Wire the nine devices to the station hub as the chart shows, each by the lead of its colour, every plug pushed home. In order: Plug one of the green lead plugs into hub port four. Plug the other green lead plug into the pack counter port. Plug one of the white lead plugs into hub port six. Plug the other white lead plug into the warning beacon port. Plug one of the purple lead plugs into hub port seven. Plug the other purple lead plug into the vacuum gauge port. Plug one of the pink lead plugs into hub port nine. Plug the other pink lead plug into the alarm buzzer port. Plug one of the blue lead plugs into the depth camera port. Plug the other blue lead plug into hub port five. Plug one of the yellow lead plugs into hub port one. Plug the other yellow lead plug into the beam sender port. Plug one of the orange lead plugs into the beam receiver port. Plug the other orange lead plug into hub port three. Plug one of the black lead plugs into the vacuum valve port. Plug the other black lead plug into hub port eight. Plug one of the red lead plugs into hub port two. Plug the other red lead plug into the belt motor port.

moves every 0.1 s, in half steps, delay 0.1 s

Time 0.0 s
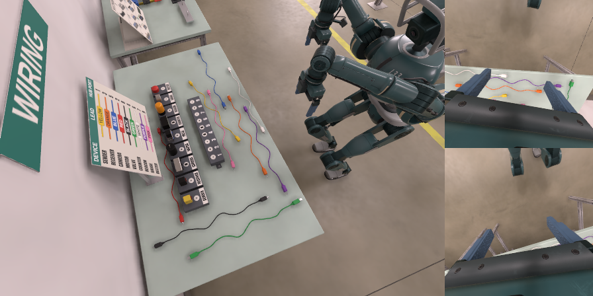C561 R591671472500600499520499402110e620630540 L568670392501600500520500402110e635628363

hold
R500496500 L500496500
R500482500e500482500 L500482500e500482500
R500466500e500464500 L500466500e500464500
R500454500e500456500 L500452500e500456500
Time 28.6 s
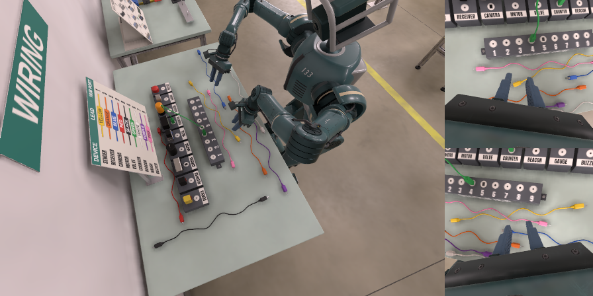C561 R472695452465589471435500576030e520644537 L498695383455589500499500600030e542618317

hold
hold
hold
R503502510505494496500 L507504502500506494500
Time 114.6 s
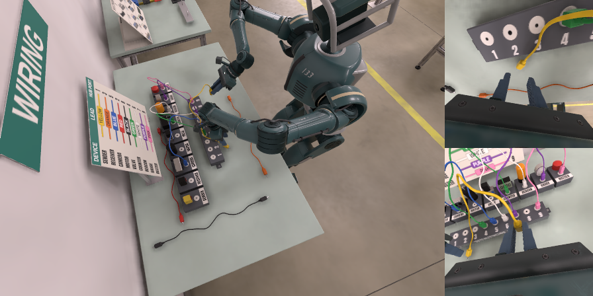C561 R470691434428568484479500598015e505643517 L488713376529596497511500599038e524633332

hold
L500500500
hold
hold
L500514500500502500500
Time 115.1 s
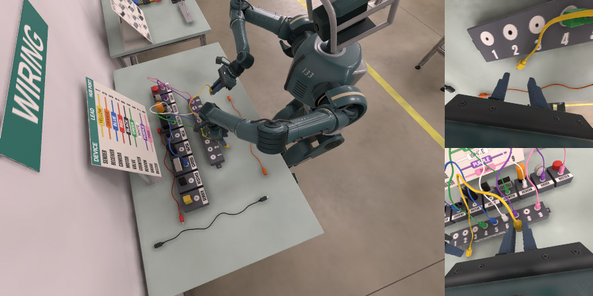C561 R470691434428568484479500598015e505643517 L488714376529596497511500599038e524633332

L501530502500502500497
L500542503500504500500
L500544503
L501538502
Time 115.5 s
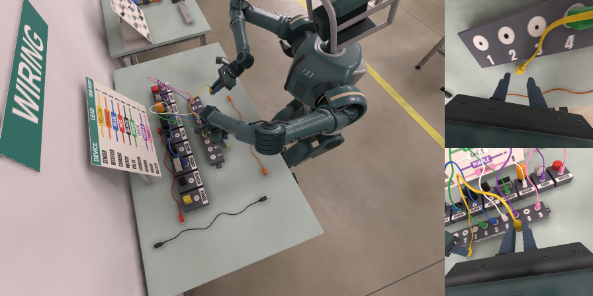C561 R470691434428568484479500598015e505643517 L488723377529596496514500599035e522637334

L500530500
L500522500501502502500
L500516500
L500508500
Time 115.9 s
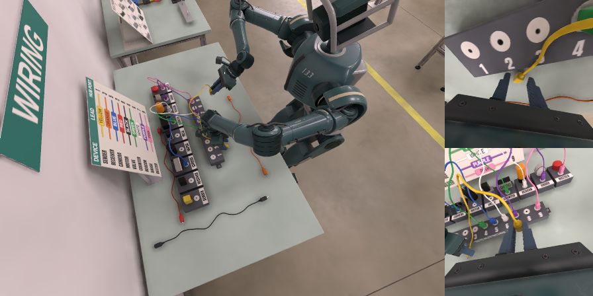C561 R470691434428568484479500598015e505643517 L488727377528596496515500599035e521640334

hold
hold
L500500500500500500465
hold
hold
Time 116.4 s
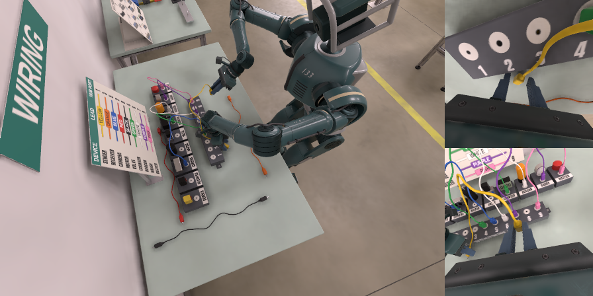C561 R470691434428568484479500598015e505643517 L488727377528596496515500599026e521640334

hold
hold
hold
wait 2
R500498500 L500478500500498503500
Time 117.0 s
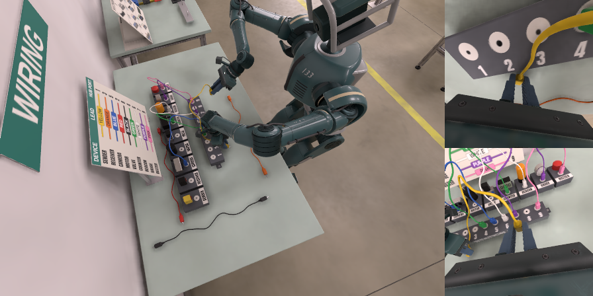C561 R470691434428568484479500598015e505643517 L488727377528596496515500599015e521640334

R500496500 L498456501500498506500
R502490499 L494440502500496513500
R502486499500502503500 L491436502503494519500e526448481
R500482497 L488434505504494526500
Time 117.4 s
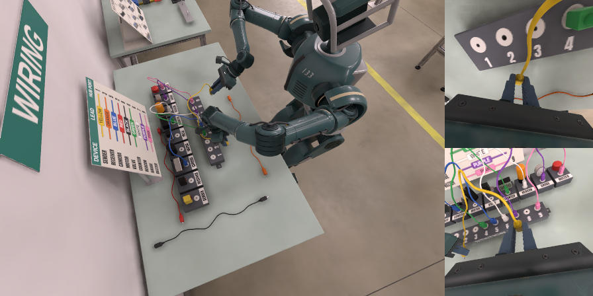C561 R470689434428567484479500598015e505642516 L487717377521598497512500599015e525631331

R499478498500502503500 L487438506503492531500
R499476498 L485442507503492534500
R502476499498502501500 L485442507503492534500
R500478500498504501500 L485444507503490534500
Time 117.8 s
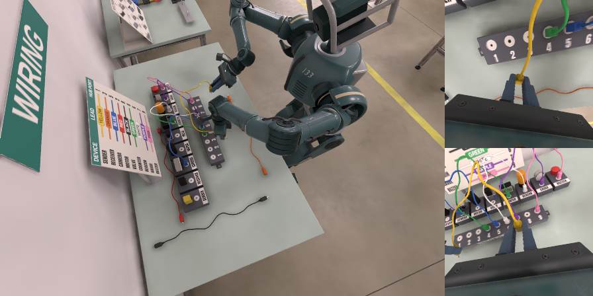C561 R470684434427566485480500598015e505640516 L484704378497600500506500600015e533621326

R500482500 L485446507503490534500
R500490497501502502500 L485456504500492534500
R500500497500502503500 L485468504498492535500
R499512498500502503500 L485480507498490535500
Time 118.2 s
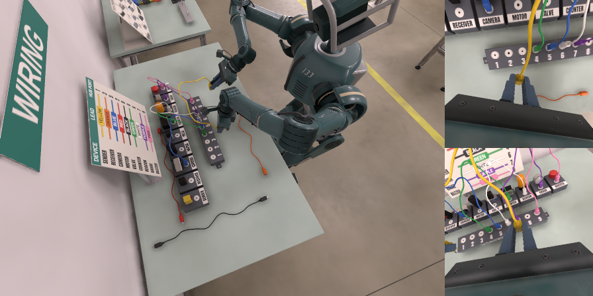C561 R470681433425565486482500598015e505639515 L481693380471596499499500600015e539614324

R502522499500502503500 L485488507500490534500
R502526499 L485490507498492535500e500500500
R500526497500502500500 L485492507498492535500
R500526497500502500500 L485492507497492534500
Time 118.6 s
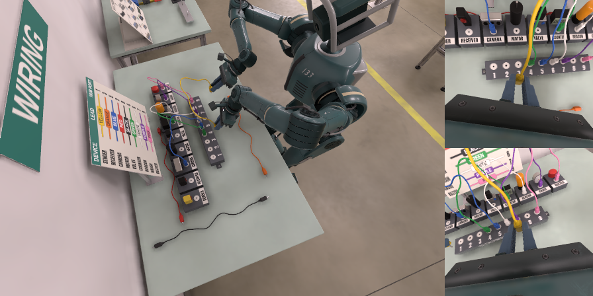C561 R470686433424564487484500599015e504642513 L477691381447585496492500600015e539612325

R502524499500502503500 L488492508497492531500
R502520499500502503500e495504491 L490494506498492528500
R500514500 L491496505498494523500
R500506500
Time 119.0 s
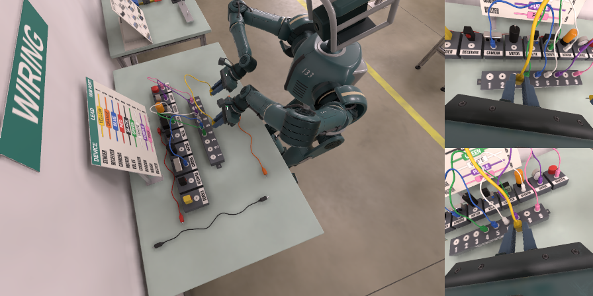C561 R470691433423563489485500599015e503644512 L475689382430571490486500599015e536613328

L498498501500500503500
R500500500
L500500500
hold
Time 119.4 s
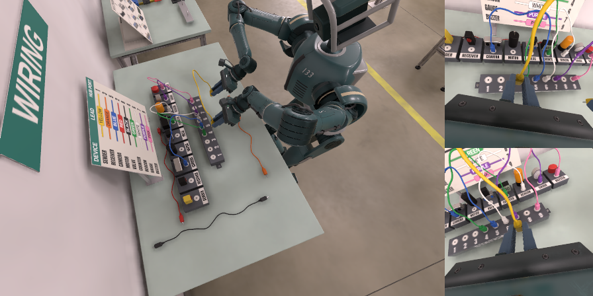C561 R470691433423563489485500599015e503644512 L474689383428569490486500599015e536613328

hold
hold
hold
B500503502
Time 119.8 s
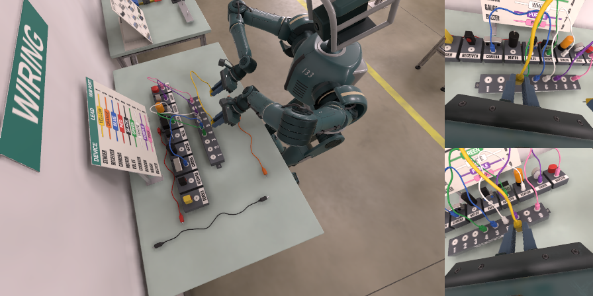C561 R470691433423563489485500599015e503644512 L474689383428569490486500599015e536613328

B499508506
B498514512
B498521517
B497526520
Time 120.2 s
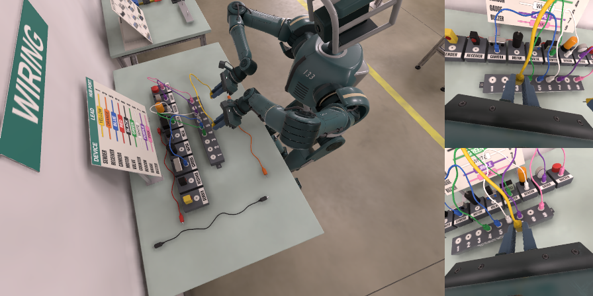C561 R472691424424563486482500598015e502644504 L477689374428569487483500599015e541613321

B496530523
B496533526
B496534527
B496534527
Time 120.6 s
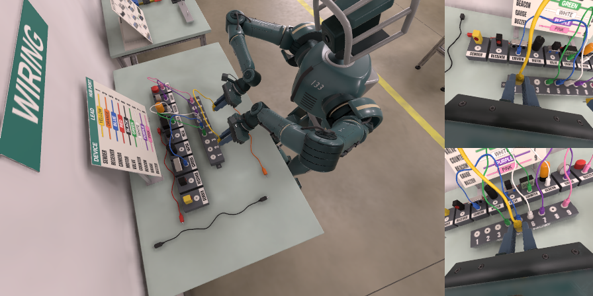C561 R475691404425563481476500597015e500644482 L484689354429569483476500597015e553613303

B496532526
B496530524
B497526521
B498521516
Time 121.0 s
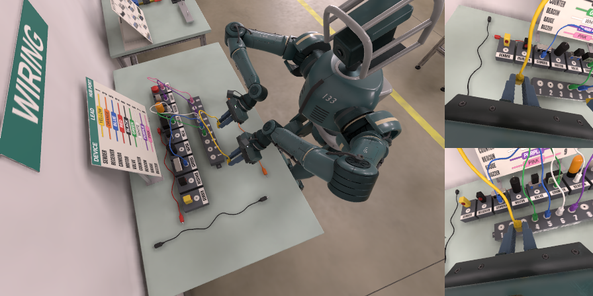C561 R481691381426563476468500595015e500644463 L494689332431569478469500595015e566613288

B498515512
B499508507
hold
hold
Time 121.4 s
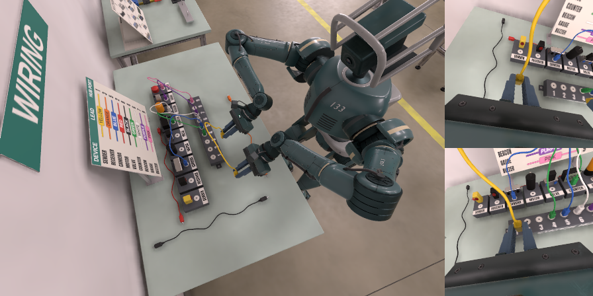C561 R484691372427563473465500594015e500644456 L498689324432569476466500594015e570613283

hold
hold
hold
hold
R497500497 L481500493
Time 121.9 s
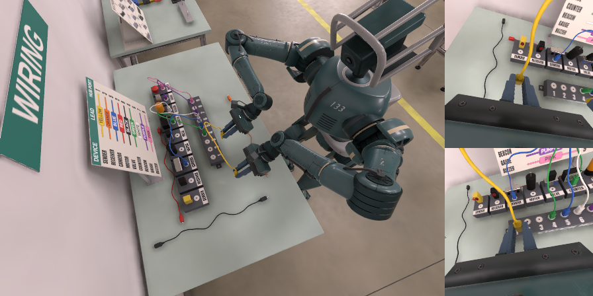C561 R484691372427563473465500594015e500644456 L498689324432569475466500594015e570613283

R492502494 L457500484
R487504488 L435502476
R483506486 L421500472
R481508484 L415504467e475538498
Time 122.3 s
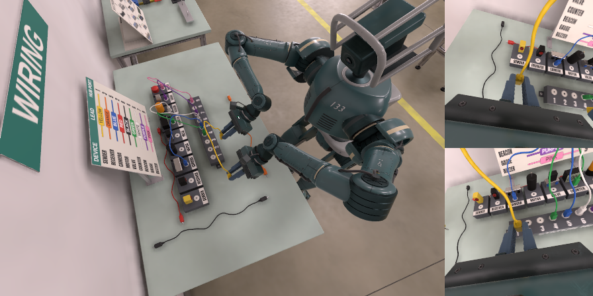C561 R482692370427563473465500594015e499644455 L488689320432569475466500594015e567617283

R481512484498500501500 L415512467500500503500e470542502
R480518480 L419526469e465538511
R478526480 L424538472e460538521
R472536479 L430550476
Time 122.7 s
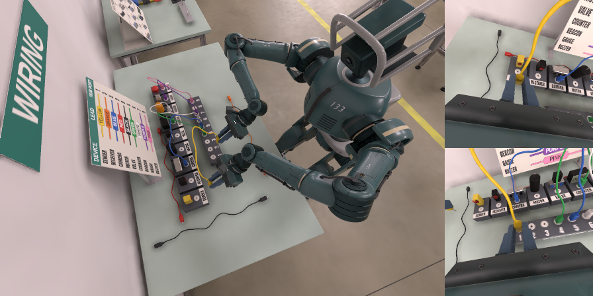C561 R478695367427563473466500594015e499647452 L470693313431568475466500594015e559625286

R470542480 L438558476
R474538485 L453552482e472554510
R481532490 L468542490e481552503
R489518493 L485522494e490536498
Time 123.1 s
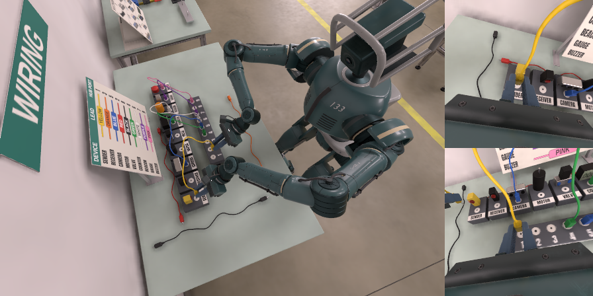C561 R472703363427563473466500594015e498652449 L457704309431568475466500594015e553636288

L496506498e497510500
L500500500e498500501
Le498500501
hold
